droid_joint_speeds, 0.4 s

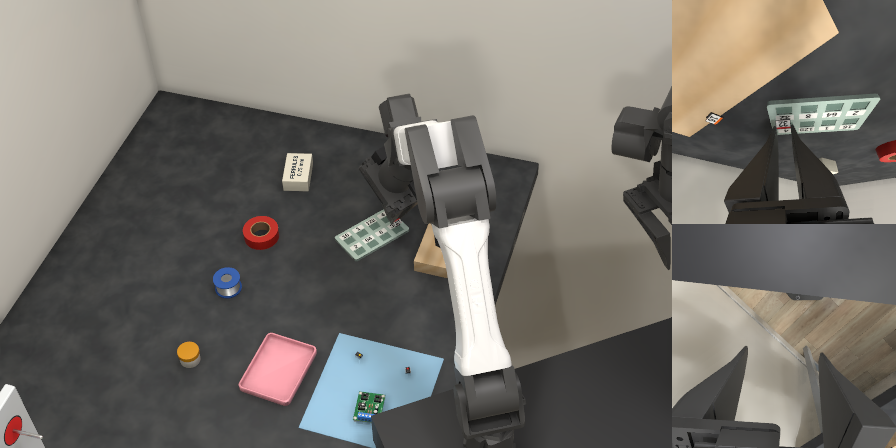R joints 44 12 107 66 88 43, 224 -93 910, -10 -5 -99, -1 100 -5, 75. L joints 7 39 92 22 101 22, 543 254 812, 47 14 -87, -30 95 -1, 15. Camera -657 665 2192, 65 -17 -74, -32 -95 -7

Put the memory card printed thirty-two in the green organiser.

[0.00, 0.00, 0.00, 0.00, 0.00, 0.00, 0.00, 0.00, 0.03, 0.00, 0.00, 0.00, 0.00, 0.82]
